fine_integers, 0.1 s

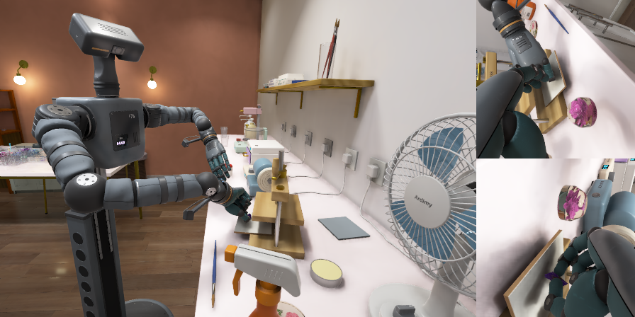R 548 19 38, 69 22 -68, -39 91 -10, 0, tips 17 39 105, 18 58 107, 6 45 64, -10 43 57, -22 42 52. L 398 171 118, 48 16 -86, -33 95 -1, 96, tips 16 27 114, 21 -121 115, 4 -121 116, -12 -122 112, -28 -116 93. Camera 705 -624 412, -29 92 -26, 95 30 3
54850,1901,3815,-5211,22659,847,0,1745,3926,10519,1840,5822,10711,616,4491,6408,-967,4264,5684,-2201,4181,5168,39824,17140,11811,-4336,25829,1099,9600,1551,2734,11441,2139,-12134,11469,421,-12098,11598,-1250,-12180,11223,-2810,-11618,9315

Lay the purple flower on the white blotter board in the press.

54967,1884,3848,-5202,22668,850,53,1745,3726,10519,1840,6022,10711,616,4498,6406,-979,4191,5760,-2174,4185,5156,39819,17126,11816,-4335,25828,1096,9600,1544,2740,11436,2135,-12131,11473,426,-12110,11620,-1243,-12214,11240,-2844,-11762,9167
